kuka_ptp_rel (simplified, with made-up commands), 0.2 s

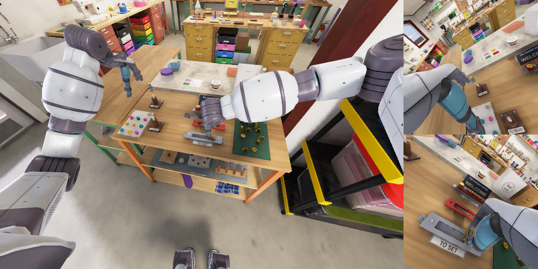R joints 113 28 -118 114 -131 73 -70, 635 -11 911, -8 1 -100, 98 -18 -8, 4, tips 21 40 153, 24 74 155, 9 55 79. L joints 57 38 -10 103 38 -96 16, 763 381 1098, 0 0 -100, -100 0 0, 119, tips 21 13 152, 30 -130 154, 6 -130 154. Torso joints 513. Base. Camera 167 4 1477, 62 4 -79, 6 -100 0

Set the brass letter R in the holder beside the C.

R: PTP_REL {A1 -0.43, A2 -0.29, A3 0.04, A4 -0.02, A5 -0.32, A6 1.03, A7 1.64}
R: GRIP(0.0)
L: PTP_REL {A1 0.00, A2 0.01, A3 0.01, A4 0.07, A5 0.00, A6 -0.04, A7 0.03}
